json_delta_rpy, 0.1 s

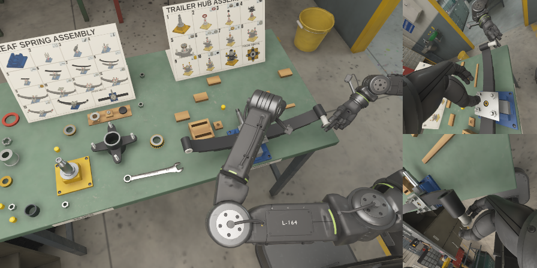R 393 22 140, -38 93 3, -1 3 -100, 36, tips 13 15 105, 20 63 105, 5 63 105, -8 34 55, -18 33 50. L 417 252 233, 0 0 -100, -58 82 0, 36, tips 12 -15 104, 20 -64 105, 6 -63 105, -8 -34 56, -18 -33 50. Base. Camera 40 623 988, 45 -17 -88, -30 -95 3

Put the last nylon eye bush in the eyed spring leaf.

{"right": {"position": {"x": -2.8, "y": -0.1, "z": 2.2}, "rotation": {"roll": -0.1, "pitch": -0.1, "yaw": -3.8}}}
